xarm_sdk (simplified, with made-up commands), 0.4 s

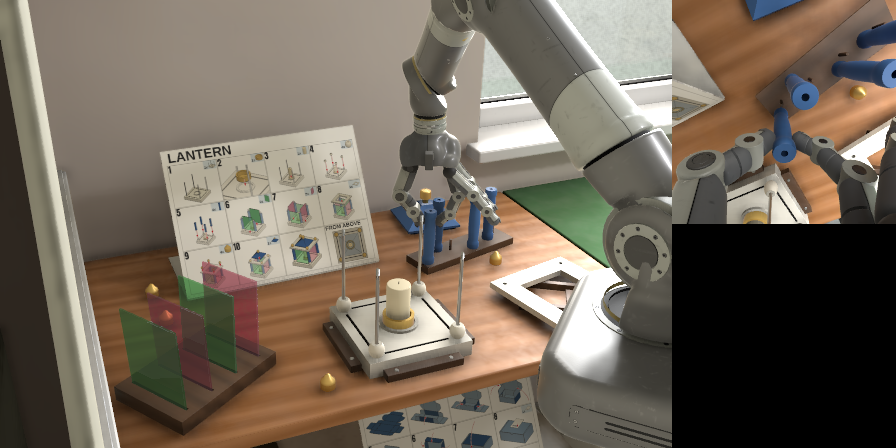R 505 -413 118, -5 -2 -100, -94 -33 5, 16, tips 0 -21 175, 30 116 164, 0 18 178, -30 119 161. Base. Camera 22 922 793, 41 -80 -44, -89 -45 -1
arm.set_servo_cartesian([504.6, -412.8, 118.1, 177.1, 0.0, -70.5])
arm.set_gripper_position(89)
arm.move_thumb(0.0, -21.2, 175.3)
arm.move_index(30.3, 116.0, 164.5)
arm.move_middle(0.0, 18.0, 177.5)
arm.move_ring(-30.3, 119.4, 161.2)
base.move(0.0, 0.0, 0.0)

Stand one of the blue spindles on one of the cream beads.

arm.set_servo_cartesian([504.6, -412.8, 123.4, 177.1, 0.0, -70.5])
arm.set_gripper_position(5)
arm.move_thumb(0.0, -10.9, 172.1)
arm.move_index(30.3, 109.2, 168.9)
arm.move_middle(0.0, 1.9, 171.4)
arm.move_ring(-30.3, 106.8, 169.5)
